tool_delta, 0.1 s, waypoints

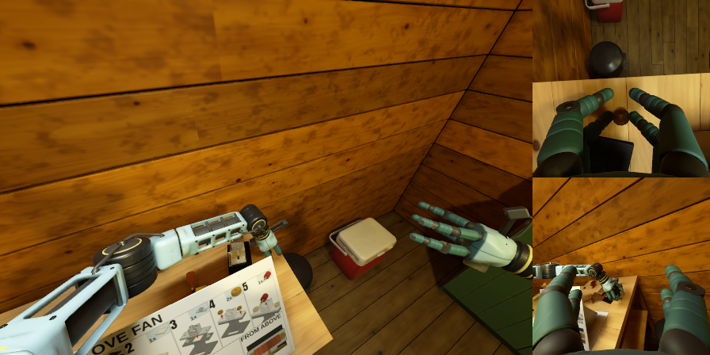R 352 343 275, -76 7 65, 62 37 69, 112, tips 19 -66 131, 19 66 131, -19 66 131, -19 -66 131. L 22 655 389, 28 95 12, 39 0 -92, 19, tips 19 18 131, 19 -17 131, -19 -18 132, -19 18 131. Base. Camera 713, 0 62 78, 100 0 0

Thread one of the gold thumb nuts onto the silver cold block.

R500500500500500500500 L512495474505500484501t500500499i500500500m500504498r500496498 B500500500
